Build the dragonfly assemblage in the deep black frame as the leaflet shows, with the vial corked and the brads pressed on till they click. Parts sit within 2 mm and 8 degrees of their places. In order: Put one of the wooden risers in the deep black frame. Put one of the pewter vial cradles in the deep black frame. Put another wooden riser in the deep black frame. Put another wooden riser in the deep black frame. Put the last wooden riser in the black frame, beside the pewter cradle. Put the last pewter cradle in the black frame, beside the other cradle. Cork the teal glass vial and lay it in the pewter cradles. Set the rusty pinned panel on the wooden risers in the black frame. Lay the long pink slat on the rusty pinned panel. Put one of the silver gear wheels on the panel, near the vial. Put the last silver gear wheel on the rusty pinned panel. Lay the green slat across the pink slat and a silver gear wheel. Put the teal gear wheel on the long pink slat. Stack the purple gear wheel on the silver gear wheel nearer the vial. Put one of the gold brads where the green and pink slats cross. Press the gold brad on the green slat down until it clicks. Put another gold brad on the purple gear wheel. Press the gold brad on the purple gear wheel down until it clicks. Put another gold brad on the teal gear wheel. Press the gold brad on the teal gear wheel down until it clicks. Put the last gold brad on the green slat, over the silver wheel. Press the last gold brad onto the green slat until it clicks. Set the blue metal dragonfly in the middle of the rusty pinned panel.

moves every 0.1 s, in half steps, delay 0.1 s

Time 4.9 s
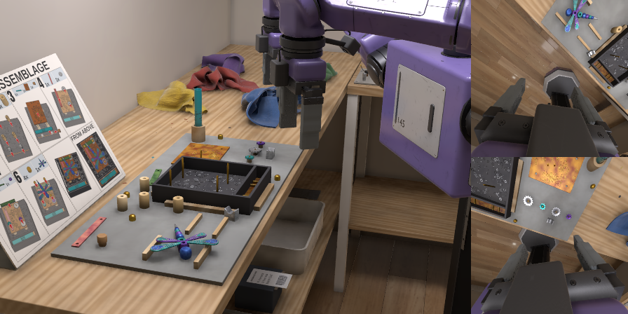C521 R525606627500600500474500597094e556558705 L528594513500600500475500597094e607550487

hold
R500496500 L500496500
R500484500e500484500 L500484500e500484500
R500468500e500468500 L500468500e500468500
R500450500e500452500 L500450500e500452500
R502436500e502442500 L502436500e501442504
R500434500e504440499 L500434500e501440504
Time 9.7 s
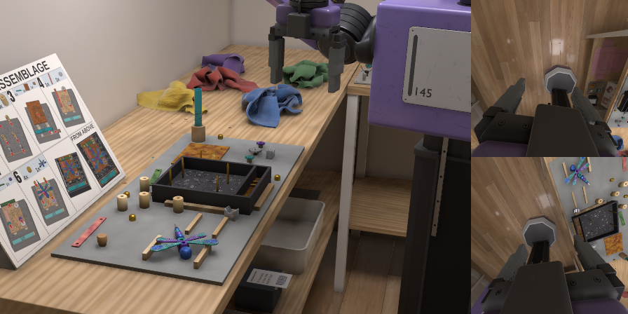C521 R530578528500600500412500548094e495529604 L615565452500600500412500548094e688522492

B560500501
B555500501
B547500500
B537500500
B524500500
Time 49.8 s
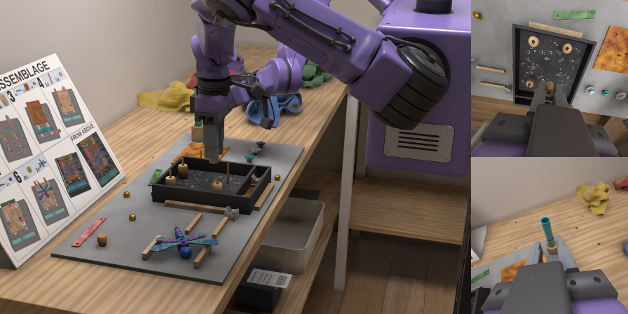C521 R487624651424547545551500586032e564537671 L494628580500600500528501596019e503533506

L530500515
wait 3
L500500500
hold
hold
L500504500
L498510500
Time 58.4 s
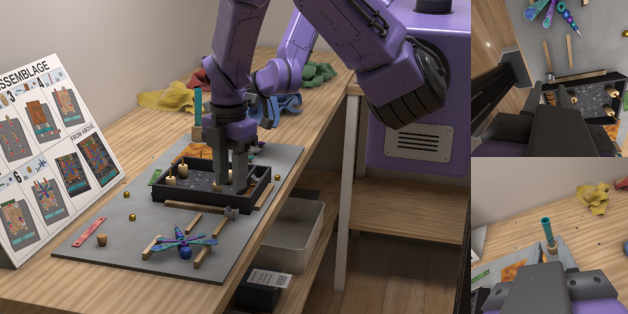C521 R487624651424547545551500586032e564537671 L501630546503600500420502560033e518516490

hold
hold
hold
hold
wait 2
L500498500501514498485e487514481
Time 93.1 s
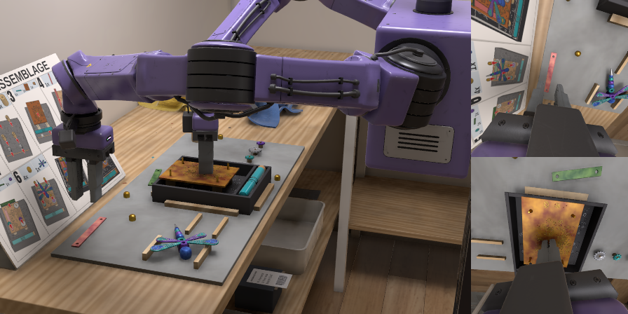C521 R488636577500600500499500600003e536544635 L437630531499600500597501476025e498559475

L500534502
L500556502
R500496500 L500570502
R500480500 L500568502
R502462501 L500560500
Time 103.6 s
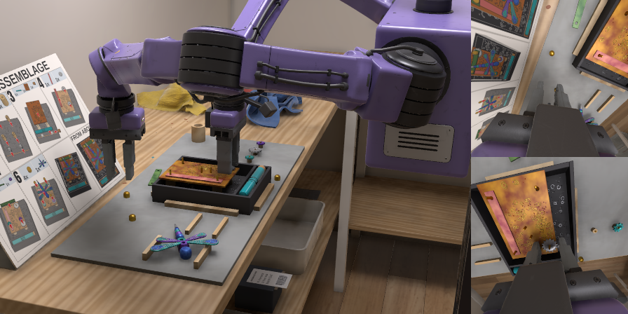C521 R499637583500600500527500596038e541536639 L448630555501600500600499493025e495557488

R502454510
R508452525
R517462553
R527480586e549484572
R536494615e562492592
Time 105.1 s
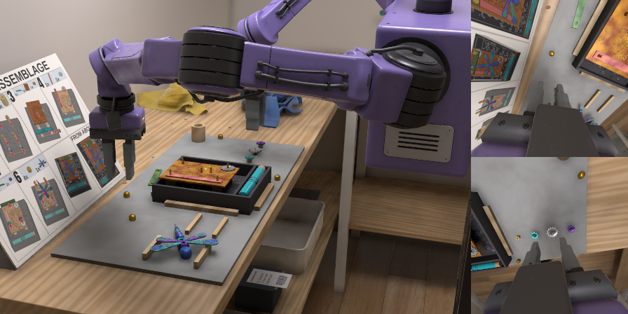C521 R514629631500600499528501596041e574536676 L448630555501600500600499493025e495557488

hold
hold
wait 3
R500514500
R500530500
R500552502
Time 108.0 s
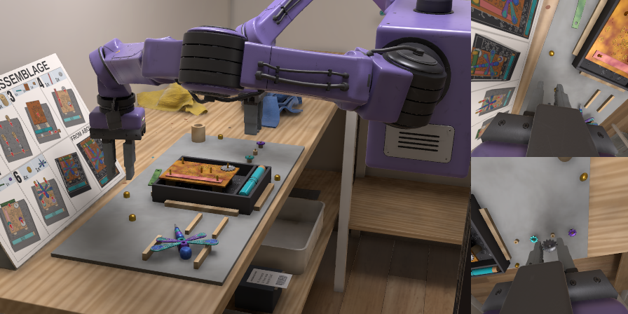C521 R511632629500600500528500596030e571536675 L448630555501600500600499493025e495557488

R410496403e401500423
R401502392e397512414
R401504390e401522409
R401506389e409528405
R401506392e418534403
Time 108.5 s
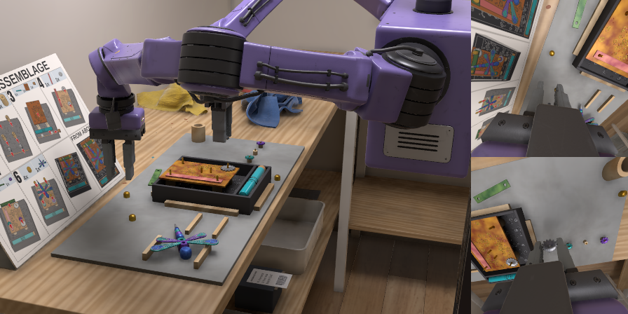C521 R493631610501600501527499596030e552536659 L448630555501600500600499493025e495557488

R410504401e430536408
R421504414e445536417
R441502436e462530437
R460502456
R478502477
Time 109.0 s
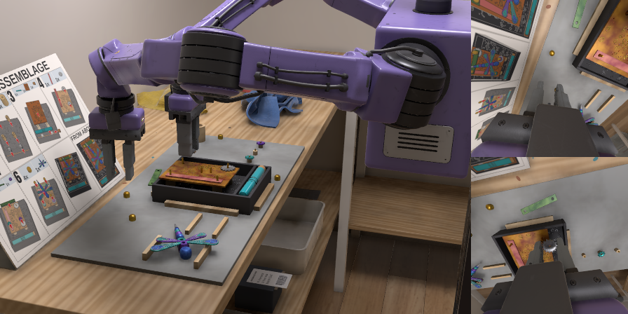C521 R477631592501600500527500596030e538543640 L448630555501600500600499493025e495558488

R489500488
hold
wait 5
R500500502
hold
R499500504
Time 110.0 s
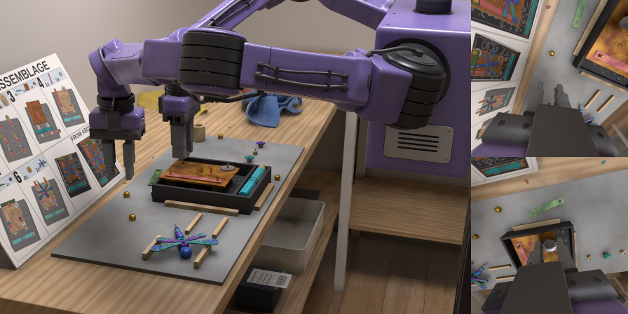C521 R475632589500600500528500596030e536544637 L448630555501600500600499493025e495558488

hold
hold
R500500500
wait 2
R501502498
R503504497
R503508497
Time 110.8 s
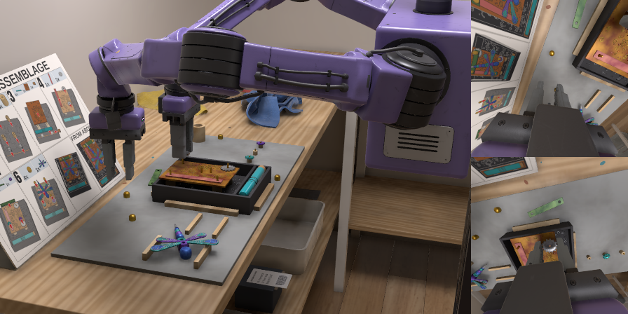C521 R475632590500600500528500596030e537544637 L448630555501600500600499493025e495558488

R501510498
R501512498
R500512500
R500512500
R502512500
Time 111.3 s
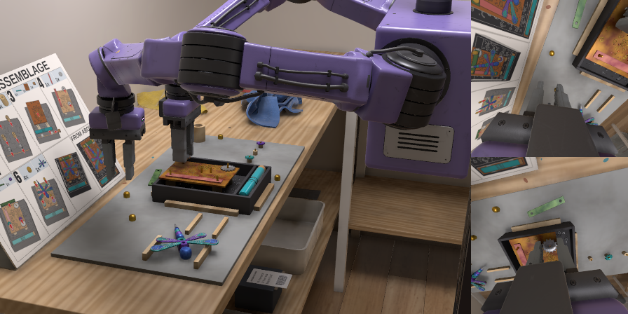C521 R475634589500600500528500596030e536545637 L448630555501600500600499493025e495558488

R502512500
R502512500
hold
hold
hold
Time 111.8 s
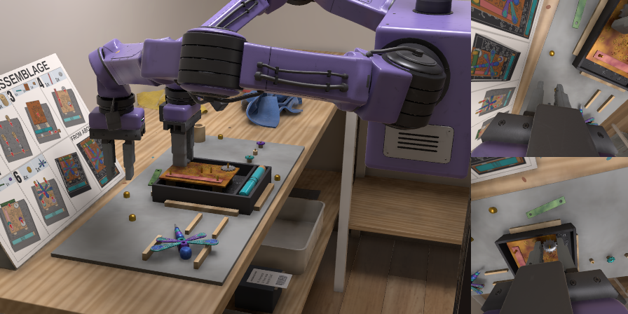C521 R475636589500600500528500596030e536546637 L448630555501600500600499493025e495558488

hold
R500502498500500500510
R500502498500500500508
R500500500
hold
hold
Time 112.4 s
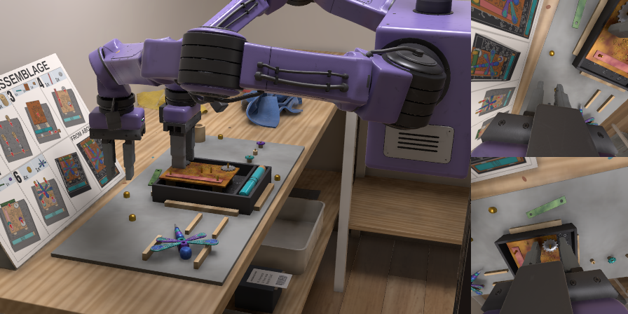C521 R475637589500600500528500596040e536546636 L448630555501600500600499493025e495558488

hold
R500490500
R500472500
R507456504
R517450512e518470522
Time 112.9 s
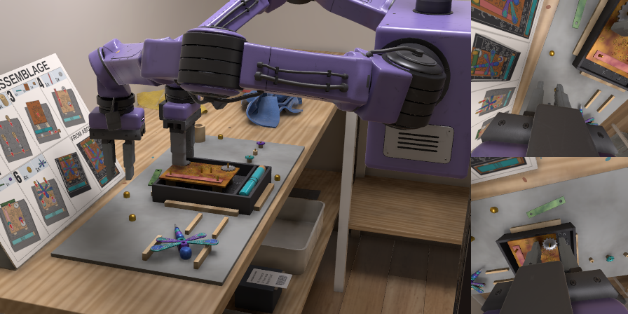C521 R475634589500600500528500596038e536546636 L448630555501600500600499493025e495558488

R538462530e529466542 L505500511
R560478551500498500500e540466564 L510500533
R583494570e555464581 L520500565
R597500583500496500500e568464590 L530498598
R606504589500496500493e578468592 L536498623
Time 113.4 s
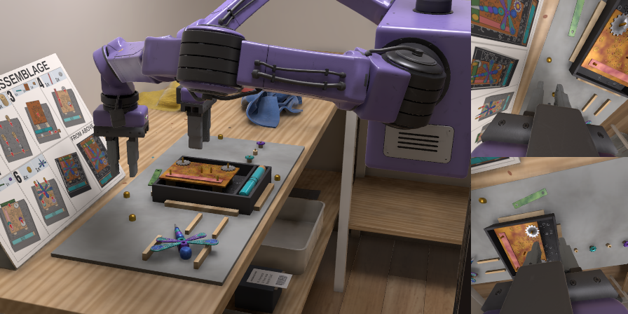C521 R485628598499600500527500596038e542539646 L450630561501600500600499493025e495557491

R608504589e584474591 L542498636
R603504584500496498500e584484582 L541500634
R590504573e579490571 L538500622500500502500
R572504558e565496556 L533500599
R553504540 L524500572
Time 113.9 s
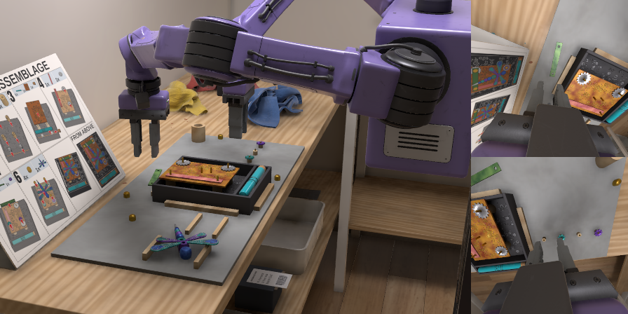C521 R505629615499600500524501597031e559534664 L457630587501600500600499493025e495559513

R533502525 L513500544
R517502512 L505500521
hold
hold
hold
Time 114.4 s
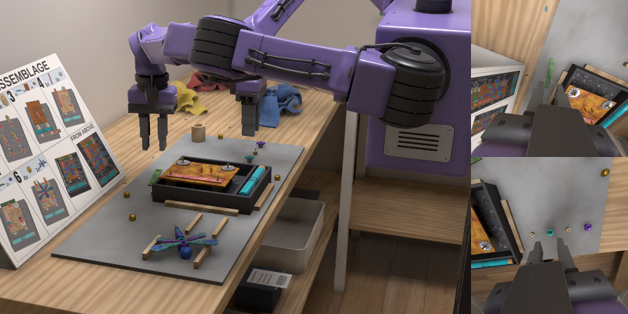C521 R511629620500600500524500597031e565533669 L459630595500600500600500493025e497560522

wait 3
L500516500
L500534500
L500556502
L499570502500502500500e500542508
L499568502
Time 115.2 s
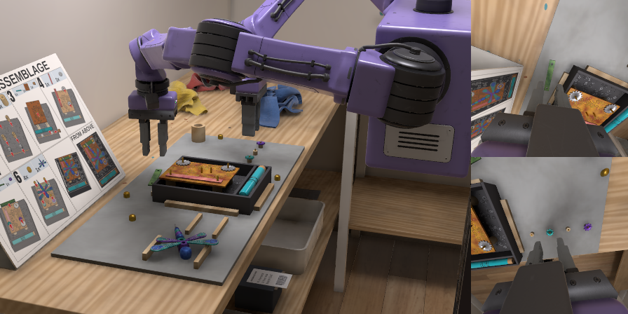C521 R511629620500600500524500597031e565533669 L460635595500600500600500493025e497562522

L500560500
L500544500
L500532500
L502520500
hold
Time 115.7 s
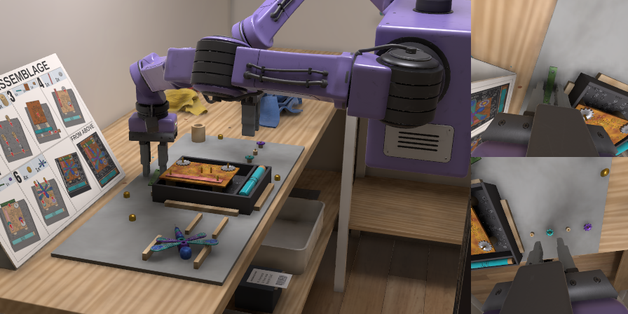C521 R511629620500600500524500597031e565533669 L459646595500600500600500492025e497568524

hold
hold
hold
L500500500500500500484
hold
hold
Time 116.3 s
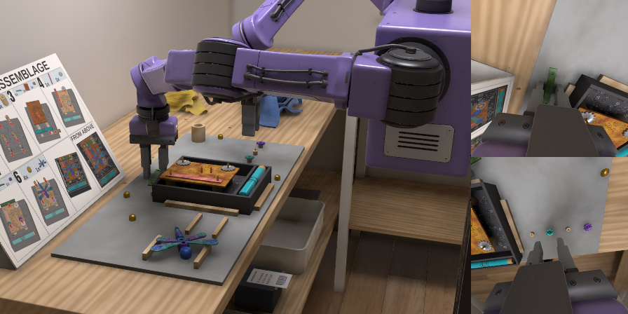C521 R511629620500600500524500597031e565533669 L459647595500600500600500492014e497569524

hold
L500492500
L500476500
L500452500
L500426500
L503416495e498458482
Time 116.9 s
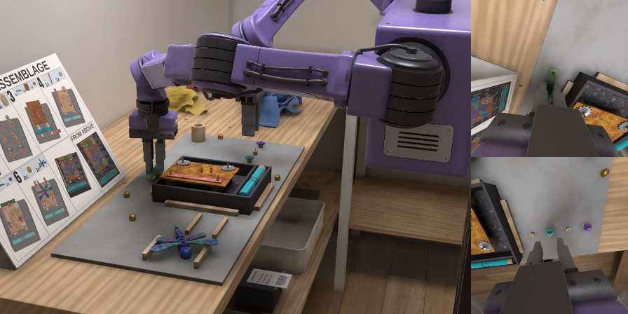C521 R511629620500600500524500597031e565533669 L459643595500600500600500492013e497567524

L510422489500504500500e496460474
L524444473500510500500e491464455
L540470455500520498500e488468435
L554492442500524498500e487476421
L557502437500526498500
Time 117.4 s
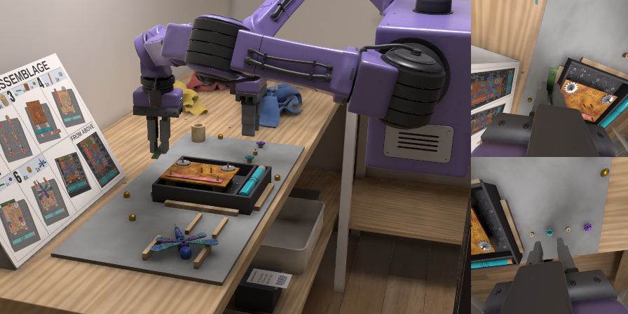C521 R511629620500600500524500597031e565533669 L464631591500600500599500485013e496559517

L550506444500522498500
L537506458500518500500
L526506473
hold
hold
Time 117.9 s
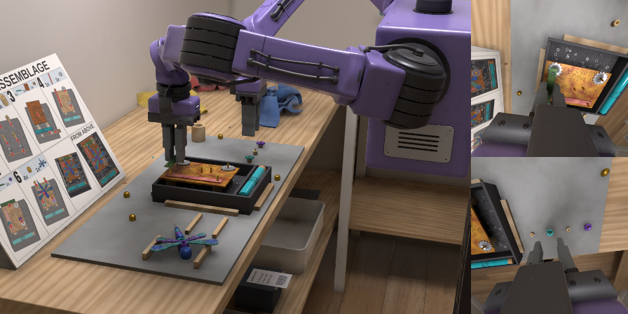C521 R511629620500600500524500597031e565533669 L472631582500600501596500473013e495555504

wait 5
L500502500
L500506502500502500500
L502508501
L502510501
L500512500
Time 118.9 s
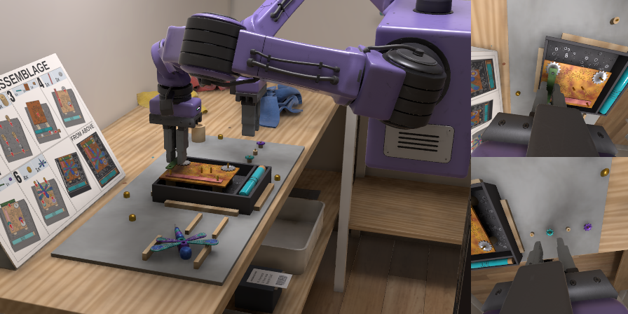C521 R511629620500600500524500597031e565533669 L472632581500600500596500472013e495556503

L500514500
L500514500
L500512500
L500510500
hold
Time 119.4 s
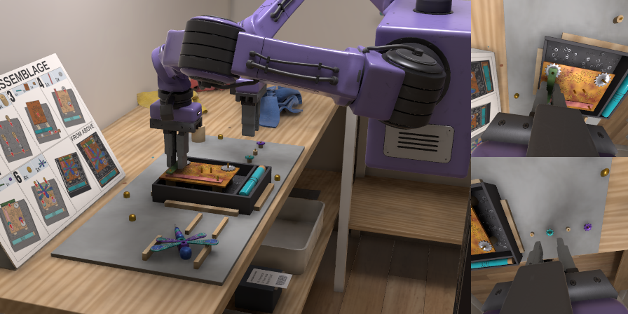C521 R511629620500600500524500597031e565533669 L473635582500600500596500472013e494557504

hold
hold
hold
R500514502 L500500500500500500510
R499530502500504500500 L500500500500500500508
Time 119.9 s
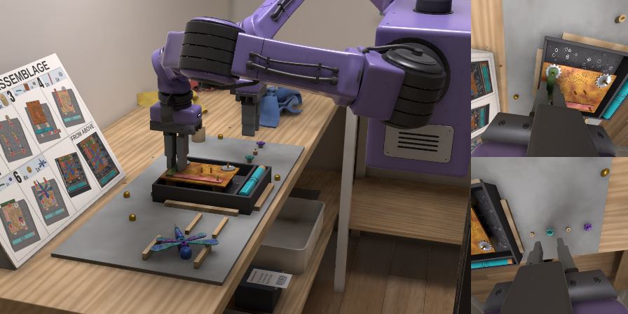C521 R511629620500600500524500597031e565533669 L473636582500600500596500472014e494557504

R499552504500506500500
R497564505500508500500 L500496500
R499562502e472526496 L500478500
R500552500500506500500e477526497 L498460499500498500500e502484493
R500538500 L489454490500484500500e503480489
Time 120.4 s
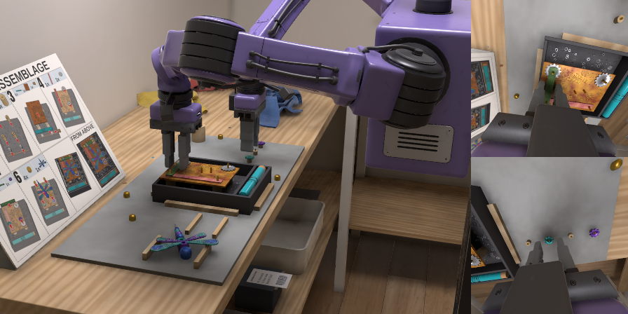C521 R510640620500600500528500596031e561537668 L472634582500600500596500472021e494557504

R500528500 L478462479500468498500e504480483
R500518500 L460478462500442498500e503482479
R500508500500500502485 L444492448500420498503e504482474
L433500438498404500500e504484472
R500500500 L430504435498398500500e504486474
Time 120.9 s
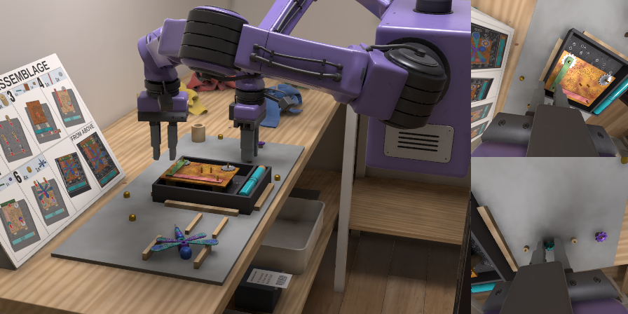C521 R510645620500600500529500596020e558540668 L466628575500600500600499505024e495553500

L428506433498396500500e504488476
R500498500500500500495 L428506433500394500500e503490479
R500480500 L428506433500396500500e504490483
R500458500 L430504435500398500500e502494485
R499432494 L437504443500410500500e502498491
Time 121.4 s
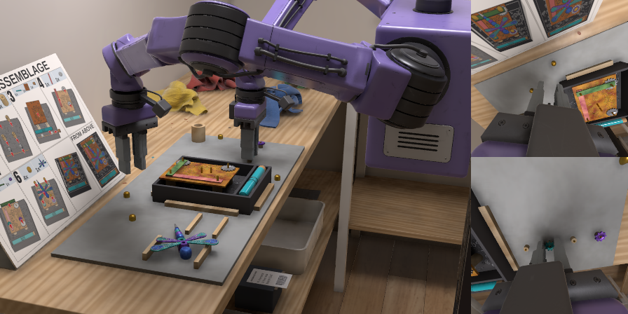C521 R510643620499600500529500596020e559539668 L451630562501600500570499571024e496550495

R496418484 L447502453500422500500e501500496
R488430458 L460502464500442500500e500500498
R478454429 L473502474498460500500e500500500
R468480397
R461496376500498500500e423496412 L494502491500490500500
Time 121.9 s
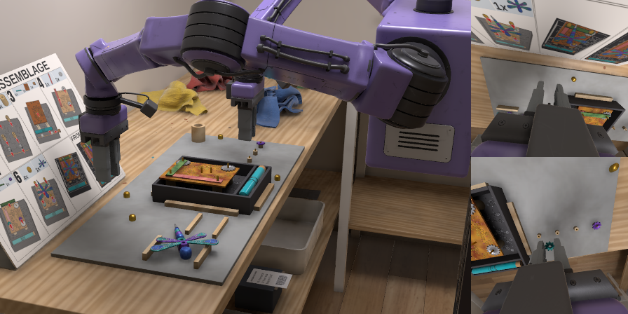C521 R508631613499600500529500596020e561533665 L442630553501600500530500595024e496550494

R458502364e420504402
R457504360e424512399
R457504360498498500500e431516393
R460504362e439522394
R463506373e449524401
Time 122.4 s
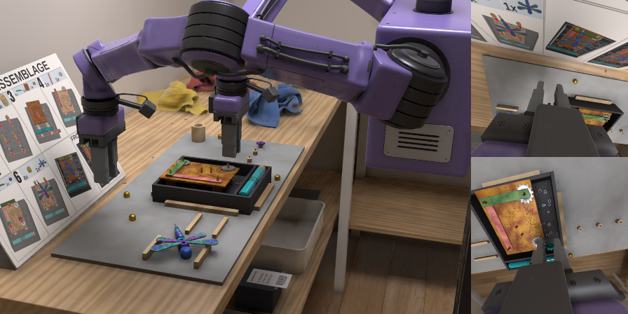C521 R500631586500600501528499596020e545533645 L442630552501600500528499596024e496550494

R467504391e461524415
R476504417
R484502444 L500500502
R490500469
R495500487
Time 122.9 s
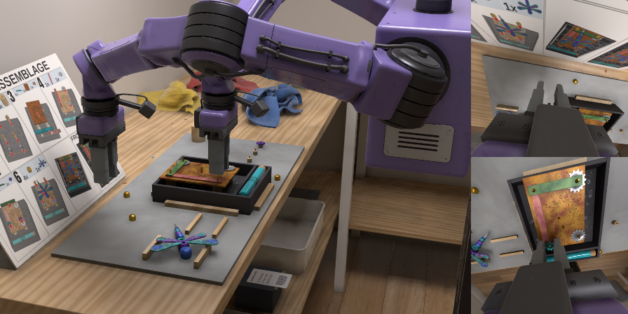C521 R495632567500600501528499596020e537537628 L442630552501600500528499596024e496550494

hold
hold
R500500500
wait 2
R500502500
R498506500
R498510500
R499512502
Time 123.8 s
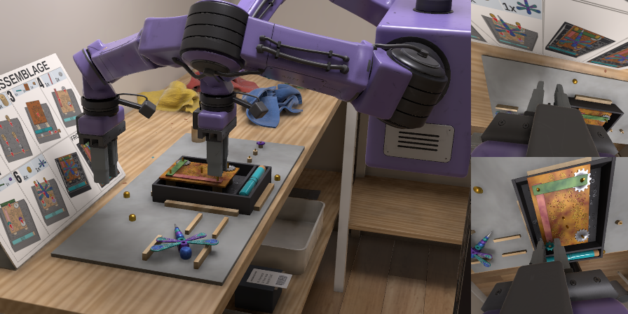C521 R494632566500600500528500596020e537538627 L442630553501600500528499596024e496550494

R500512502
R500512500
R500512500
R500514500
R500510500
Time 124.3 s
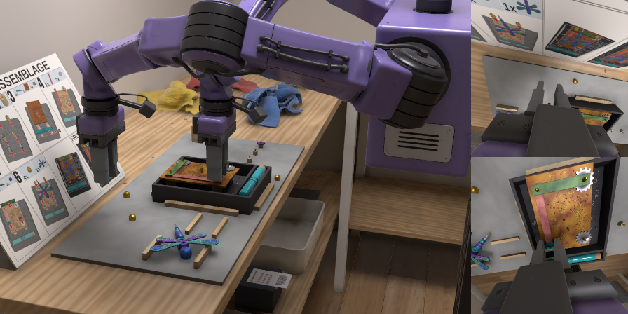C521 R494634566500600500528500596020e536539626 L442630553501600500528499596024e496550494

R500506500
hold
hold
R500500500500500500510 L507500519
R500500500500500500508 L511500538
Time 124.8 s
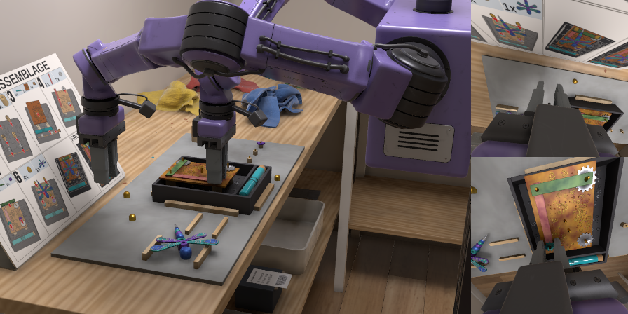C521 R494636566500600500528500596020e536540626 L442630553501600500528499596024e496550494

L519500561
R500496502 L522500571
R500480502 L520500565
R501464504e509486512 L514500550
R505456513 L509500529
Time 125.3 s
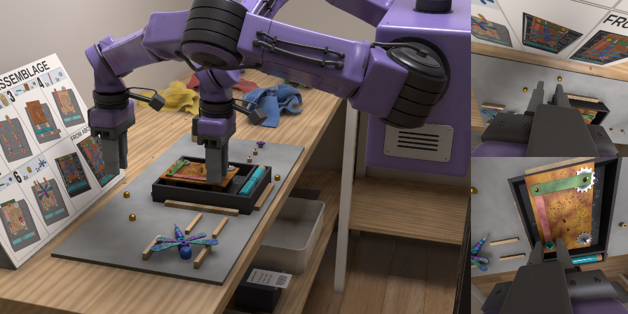C521 R494634566500600500528500596028e536539626 L445630564501600500528500596024e496550502

R512458530500498500500
R522472563
R529486594e537476582 L500498502
R537498617500498500500e545482598
R542502628500498500503e553486606
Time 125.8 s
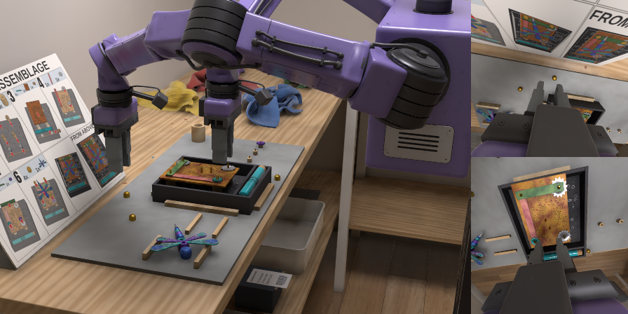C521 R497628577499600500527500596028e541534635 L446630567501600500528499596024e496550505

R543502632e561490606
R545502633500498498500e567496603
R545504633501498498500e574500601
R544504636501496498500e582506597
R544504636e586512592
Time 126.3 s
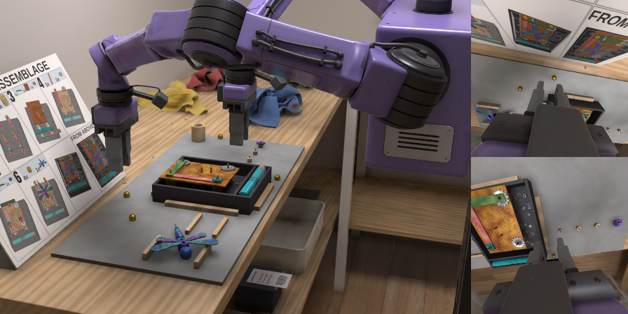C521 R505628604499600500526501597031e553532657 L446630567501600500528499596024e496550505

R544504636e594518588
R545504631502498500500e599524583
R542504630
R539502616502498500500
R533502601
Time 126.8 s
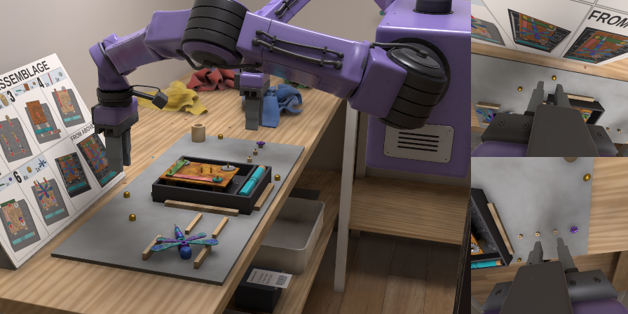C521 R514629631499600500524500597031e572536675 L446630567501600500528499596024e496550505

R524502574501498498500
R517502551e541522523
R510502531e524516515
Re510510508
hold
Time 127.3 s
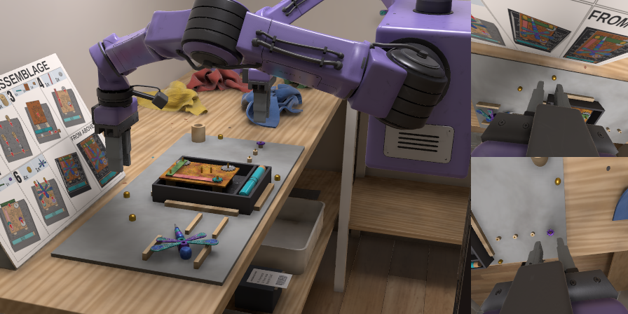C521 R518629644500600500523500597031e584541682 L446630567501600500528499596024e496550505

R500500502500500500500
hold
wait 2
R500514500
R500530500500504500500
R498550500500506500500
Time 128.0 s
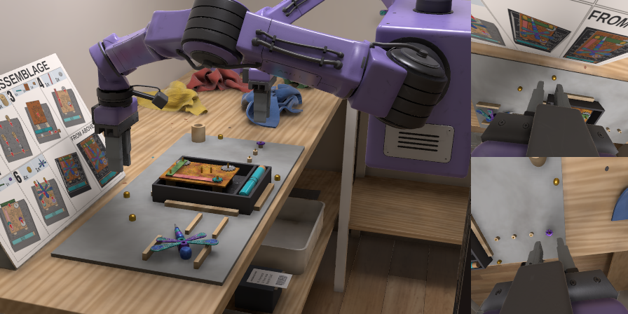C521 R518630644500600500523500597031e585541683 L446630567501600500528499596024e496550505

R498562500500508500500
R498562500500508500500
R500554500
R500540500
R502530500
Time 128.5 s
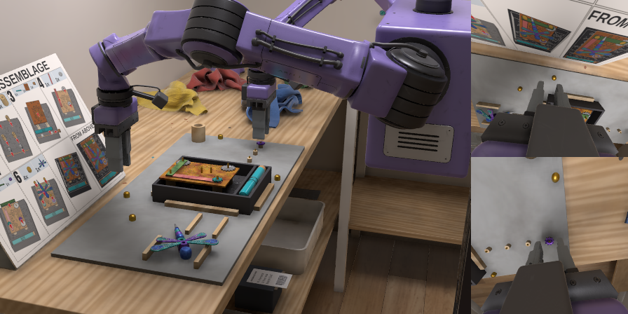C521 R517641644500600500528500596031e579544682 L446630567501600500528499596024e496550505

hold
R500508500
hold
hold
hold
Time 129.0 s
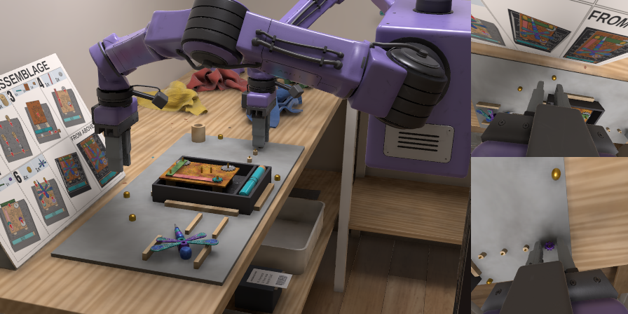C521 R517645644500600500528500596031e578545682 L446630567501600500528499596024e496550505

R500500500500500500485
Re503506503
hold
hold
R500490500
R500472500500500500495
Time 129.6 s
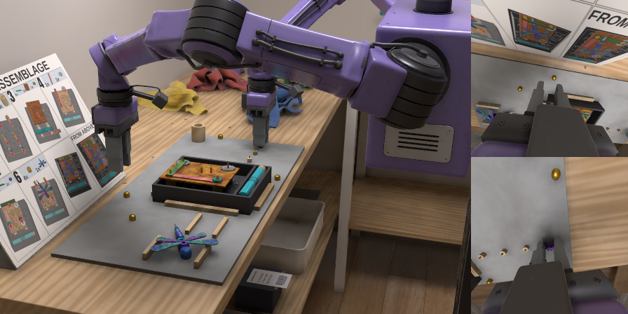C521 R517645644500600500528500596020e578546682 L446630567501600500528499596024e496550505

R500446498
R501424494
R494422477e512468491
R486440452e483468480
R475466422e446468464
